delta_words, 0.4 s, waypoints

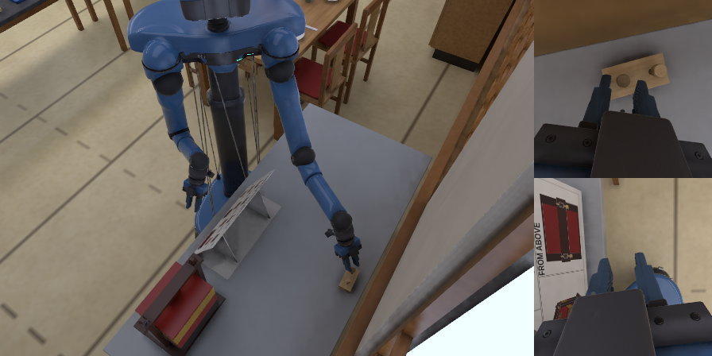R -318 1407 844, -21 88 -42, -90 -1 43, 30. L 336 1449 597, 28 87 -41, -83 0 -56, 30. Base. Camera 1531, 0 82 58, 100 0 0

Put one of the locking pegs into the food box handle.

R right 0 L right 6 down 18 near 9 tipaway 0 close 3 B500500500
